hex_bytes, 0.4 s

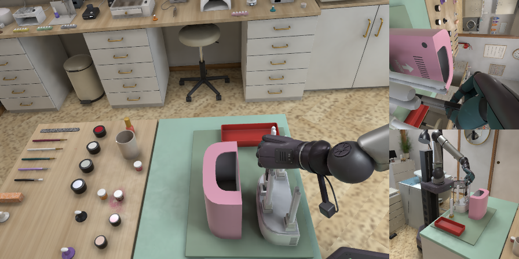R 132 589 498, 4 64 77, -100 0 5, 0, tips 16 37 122, 17 52 124, 6 45 63, -10 43 56, -22 42 51. Camera 1644, -7 70 71, 100 10 0

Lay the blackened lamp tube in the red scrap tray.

6957F375E81C830836FFF800800800800800800800800800800800800800800800
